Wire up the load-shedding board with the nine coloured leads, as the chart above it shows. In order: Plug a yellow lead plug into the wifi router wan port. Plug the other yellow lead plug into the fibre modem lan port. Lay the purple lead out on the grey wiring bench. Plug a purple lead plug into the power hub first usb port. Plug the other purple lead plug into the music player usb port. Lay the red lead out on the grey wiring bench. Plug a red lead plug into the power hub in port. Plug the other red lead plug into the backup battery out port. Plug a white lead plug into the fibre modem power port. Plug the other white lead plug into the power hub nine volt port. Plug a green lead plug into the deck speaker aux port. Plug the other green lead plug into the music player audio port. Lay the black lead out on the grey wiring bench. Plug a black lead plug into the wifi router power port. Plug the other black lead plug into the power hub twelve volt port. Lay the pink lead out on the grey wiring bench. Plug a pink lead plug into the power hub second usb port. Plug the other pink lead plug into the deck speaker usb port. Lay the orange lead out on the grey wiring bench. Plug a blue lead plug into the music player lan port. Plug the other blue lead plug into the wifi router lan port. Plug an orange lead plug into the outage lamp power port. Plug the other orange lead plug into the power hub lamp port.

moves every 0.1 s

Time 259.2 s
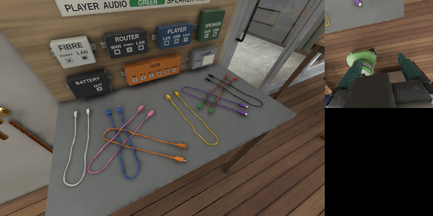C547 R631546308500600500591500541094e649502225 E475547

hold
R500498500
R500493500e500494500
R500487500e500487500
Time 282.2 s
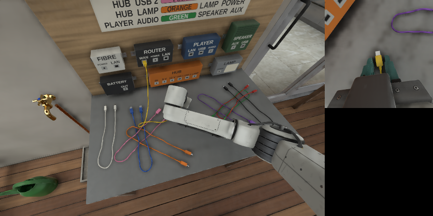C557 R534647356529584546585500447025e584590277 E486557

hold
hold
hold
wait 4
R500501499
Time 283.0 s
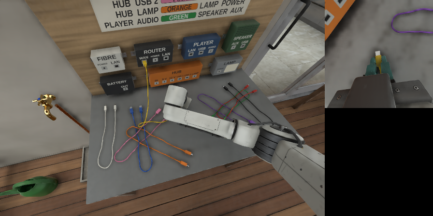C557 R534647356529584546585500447015e584590277 E486557

hold
hold
R498486497
R495470495e505493505
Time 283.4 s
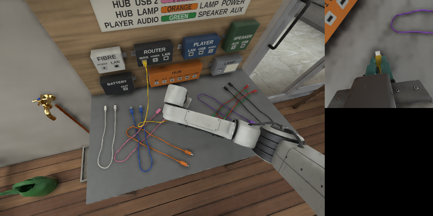C557 R534644355529584546585500447015e585590277 E486557

R490459489500497500500e507491506
R484457482500493500500e507492505
R476458479500490500500e502493506
R470461479500489499500e495492510
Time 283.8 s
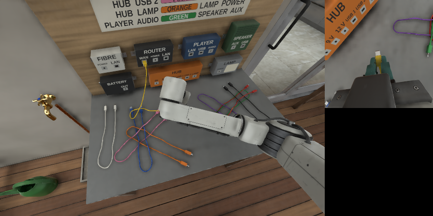C557 R527628349524584549589501455015e587587279 E486557

R463466482500487499500e488491514
R458469485500486500500e484489516
R454472488500486500500e479488518
R452474490500485500500e476487518
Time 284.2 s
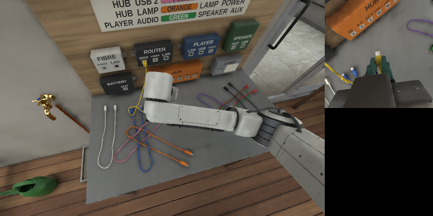C557 R508613342514583553597500475015e581582286 E486557

R450477490500484500500e474487517
R450478490500484500500e473485516
R449479491500484500500e472484516
R449479495500485501500e470483516
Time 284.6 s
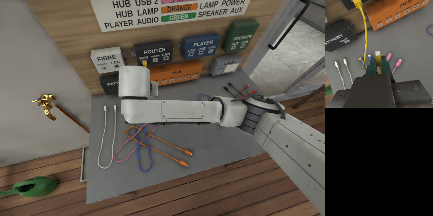C557 R486604338501584555600499498015e569576293 E486557

R449480500500486501500e469481515
R450481507500486501500e468478514
R453483517500487500500
R458486527500489500500
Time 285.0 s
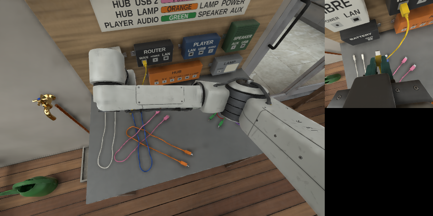C557 R468598342492584554599499515015e555567299 E486557

R466489535500492501500
R475493538501494501500e479480507
R484496535e484483505
R491498528
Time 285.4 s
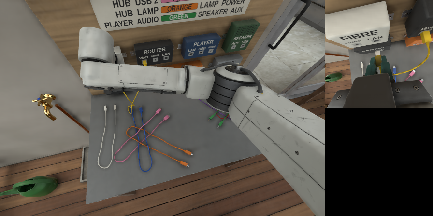C557 R456594356487584553597499524015e545558302 E486557

R497499516
R500500506
hold
hold
hold
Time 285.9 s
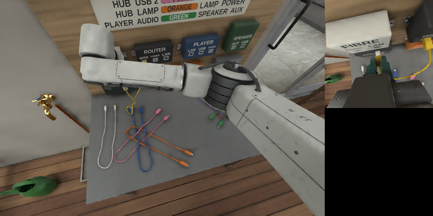C557 R455594360487583554597500524015e544557302 E486557

hold
R500500503
R499500506
R498499508
R498499507
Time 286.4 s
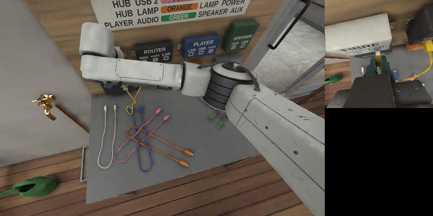C557 R455595362487583554597500524015e543557302 E486557

R498499507
R498499507
R498499509
R498499509
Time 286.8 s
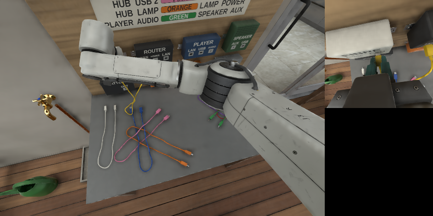C557 R454594365487584553597500524015e541556302 E486557

R498500510
R497500512
hold
R498500509
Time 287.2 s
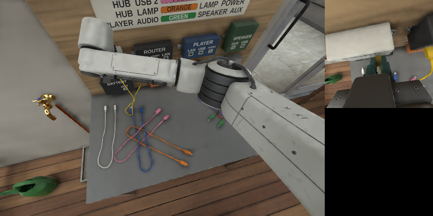C557 R454594366488585552597499524015e539555303 E486557

hold
hold
R500500504
R501500500
R501500499
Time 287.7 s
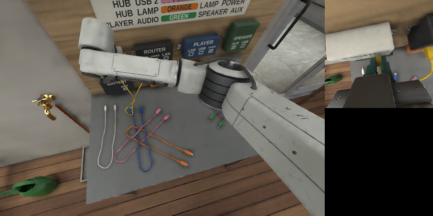C557 R454594366487584553597499524015e540556302 E486557

hold
hold
hold
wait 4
R501500499500500500515
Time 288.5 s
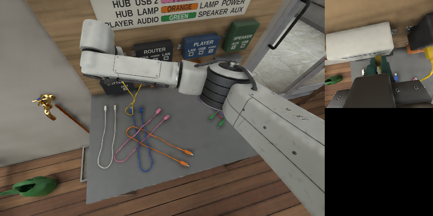C557 R454594366487583554597500524015e541556302 E486557

hold
hold
R501499499
Re500496502
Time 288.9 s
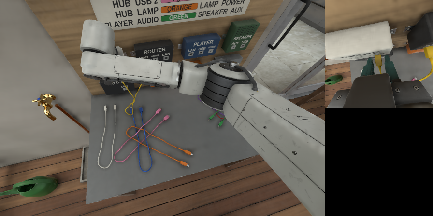C557 R454595365487583554597500524030e541556302 E486557

hold
hold
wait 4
R499500500
hold
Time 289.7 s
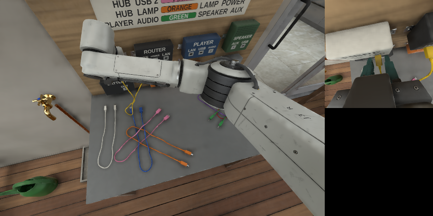C557 R454594365487583554597500524030e541555303 E486557

hold
hold
R503488490500500500489
R506477478
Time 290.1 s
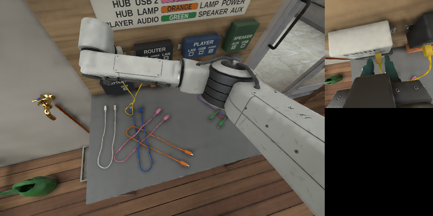C557 R455591363487583554597500524030e542555303 E486557

R509474465499498500500
R512480456498495499500e522502502
R518490452497490499500e530506501
R525500455496486498500e538512498
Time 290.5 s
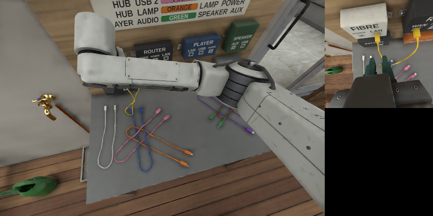C557 R461585345482585550594500534019e551557303 E486557

R535508465495483498500e547515495
R543513475495480497500e555514492
R549516484495478497500e560511488
R550517488495477496500e559508485
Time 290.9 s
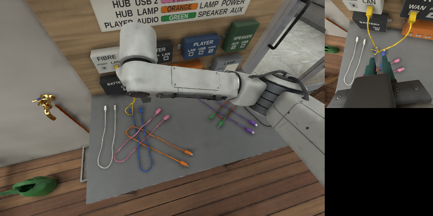C557 R479591335472588538580500560019e573562300 E486557

R550517493495475496500e556502484
R549517496495474495500
R548516499495474495500
R546516499495474494500
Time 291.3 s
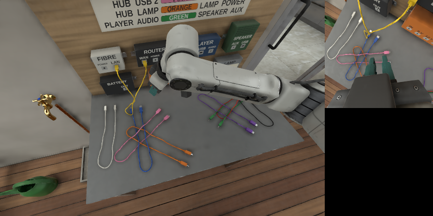C557 R499598334467592521553500585019e595562293 E486557

R545516501496474494500
R543515503497474494500e528486490
R543515506498475494500e524485492
R543515507499475494500e519486494
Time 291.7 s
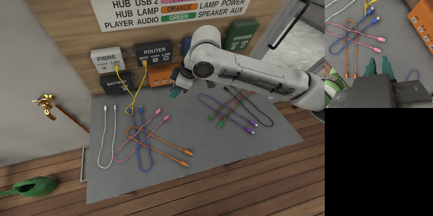C557 R517604335471595505518500598019e607557288 E486557

R542516510499474493500
R541516514500474493500
R539517522501475493500
R537518530501475494500
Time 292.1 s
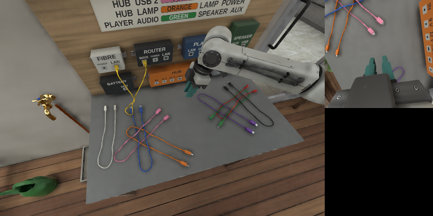C557 R532610341479598497486500599019e611553287 E486557

R534519536501476494500
R532520539502478494500e485490513
R532521539503479495500
R532523538504480495500
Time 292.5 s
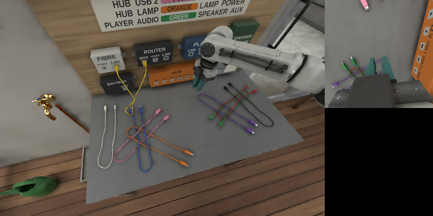C557 R548620359489599493451501587019e605550293 E486557

R531527533503481496500
R527529526503483496500
R520528517503488497500
R512524509502493498500
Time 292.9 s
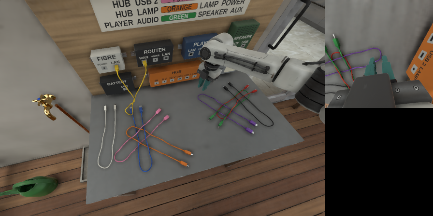C557 R558632368494600494434501575019e598553296 E486557

R506515503
R502505501
R500500500501500500500
hold
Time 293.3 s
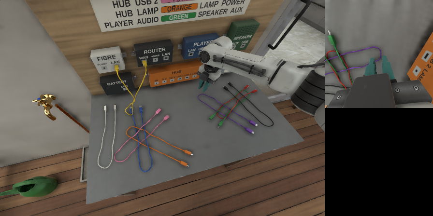C557 R559634369495600495433500574019e597554296 E486557

hold
R499510500500498500500e496501501
R499520501500495500500
R498526501500493500500
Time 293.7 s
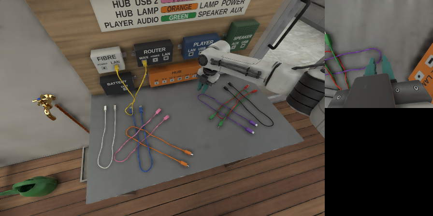C557 R559640369495600495430500571019e595556296 E486557

R499527501500493500500
R500524500
R500519500
R500509500
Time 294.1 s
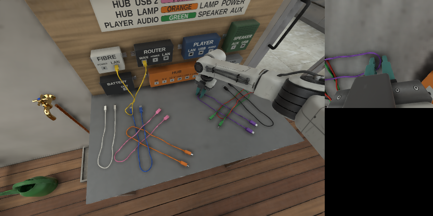C557 R559649369495600494426501568019e589561296 E486557

hold
hold
R501500500501500500481
R500500500
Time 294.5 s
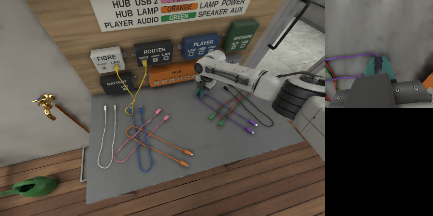C557 R559649369495600495426500568019e589561296 E486557

hold
hold
hold
hold
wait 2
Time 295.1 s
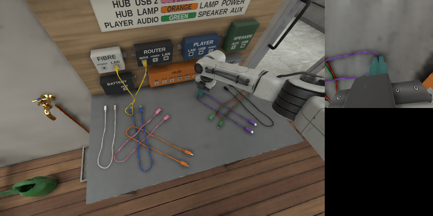C557 R559649369495600495426500568003e589561296 E486557

R500497500
R501483499
R503467498e519482500
R506454495e527475498
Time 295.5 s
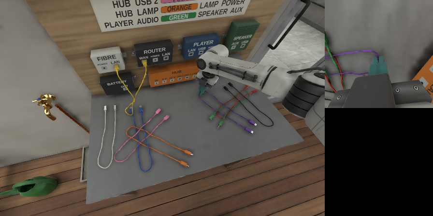C557 R559640369496600496426500567003e593558296 E486557

R509448491e531473495
R514447487499500501500e533473492
R518448484498501501500
R521450481497502502500
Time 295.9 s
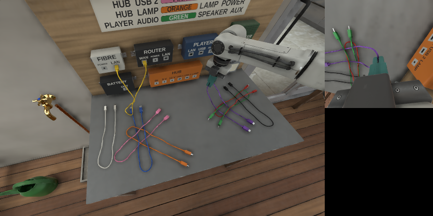C557 R565619363495600495427500568003e607547292 E486557

R524452478496504503500
R526454476495505504500e531479481
R527456475494506505500e530478479
R527456475494507505500e528478478
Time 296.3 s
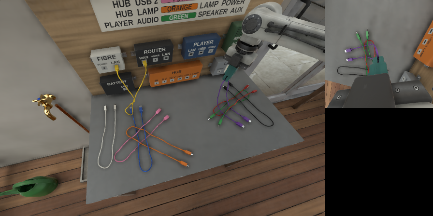C557 R576600353488599490432500574003e621538284 E486557

R528457474494507506500e527479476
R529458473494507506500
R530459473495507506500
R529457474495507506500
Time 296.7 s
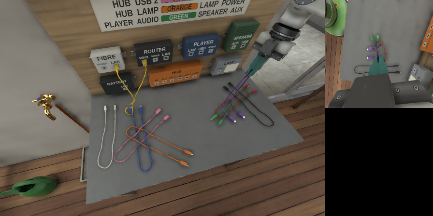C557 R588582342479597485440500580003e632530273 E486557

R527456475495506506500e519480475
R522453479495506506500
R517451484496505505500e509474484
R510455490497504504500e504467490
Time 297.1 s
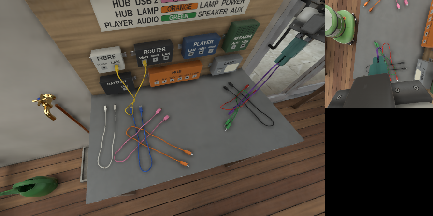C557 R597563334470594482447500585003e638521263 E486557

R506463495498503503500e500467495
R502478498e499479497
R500492500499501501500
hold
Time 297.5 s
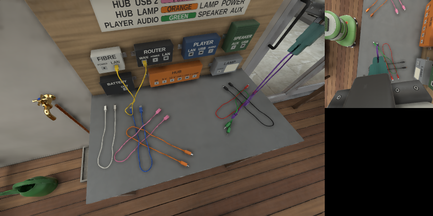C557 R598555333468593481449500586003e638512262 E486557

R500500500
hold
hold
hold
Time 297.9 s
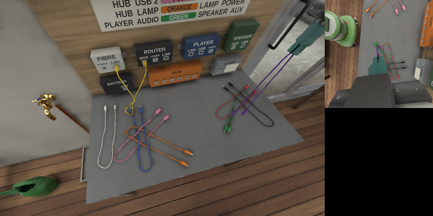C557 R598555333468593481449500586003e638512262 E486557

hold
hold
hold
hold
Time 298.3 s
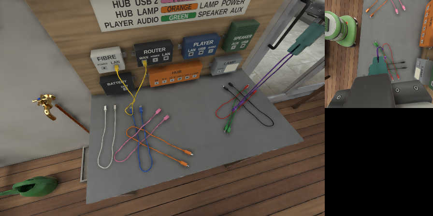C557 R598555333468593481449500586003e638512262 E486557

hold
hold
hold
hold
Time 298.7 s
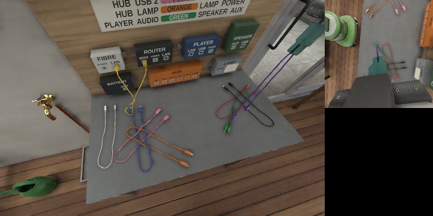C557 R598555333468593481449500586003e638512262 E486557

hold
hold
hold
hold
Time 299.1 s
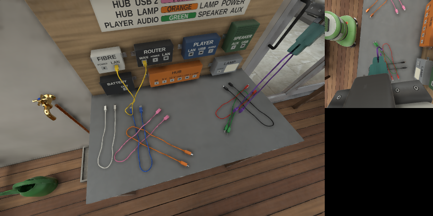C557 R598555333468593481449500586003e638512262 E486557

hold
hold
hold
hold
